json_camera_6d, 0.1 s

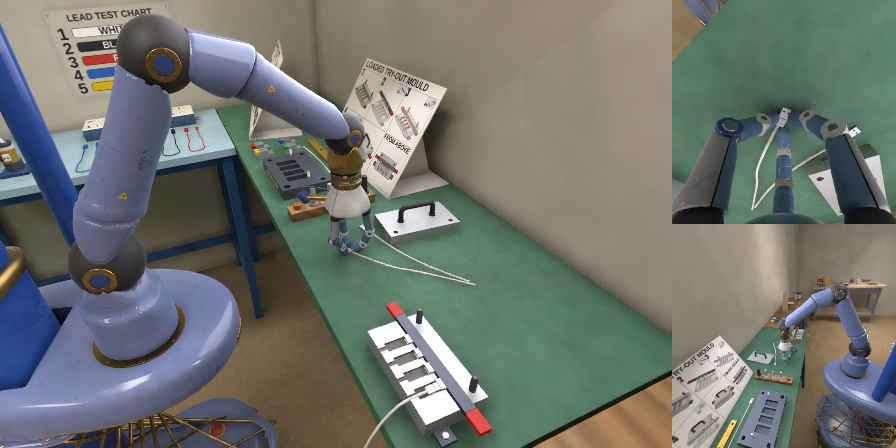R 28 46 868, 5 84 55, 66 -44 61, 13, tips 0 -15 147, 11 7 147, -13 7 147. Base. Camera 532, -4 -83 -55
{"arm": {"position": [0.028, 0.046, 0.868], "rotation": [-0.753, -0.325, 0.572, 0.656, -0.443, 0.611], "gripper": 0.013, "thumb": [0.000, -0.015, 0.147], "index": [0.011, 0.007, 0.147], "middle": [-0.013, 0.007, 0.147]}, "base": [0.000, 0.000, 0.000]}

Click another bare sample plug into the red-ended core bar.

{"arm": {"position": [0.028, 0.047, 0.868], "rotation": [-0.753, -0.325, 0.571, 0.655, -0.443, 0.612], "gripper": 0.011, "thumb": [0.000, -0.015, 0.147], "index": [0.007, 0.004, 0.147], "middle": [-0.013, 0.008, 0.146]}, "base": [0.000, 0.000, 0.000]}
